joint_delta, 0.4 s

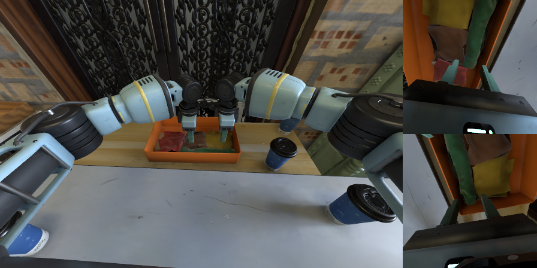R joints 123 12 -99 65 96 -83 -38, 613 -62 115, 1 0 -100, 100 2 1, 51. L joints 115 13 -85 68 83 -91 -34, 607 67 110, 1 0 -100, -100 -2 -1, 50. Torso joints 360. Base. Head 3 45. Camera 212 4 514, 71 4 -71, 5 -100 0

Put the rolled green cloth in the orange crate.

R510523504540501494512513 L505535505553503485523513 B500500500
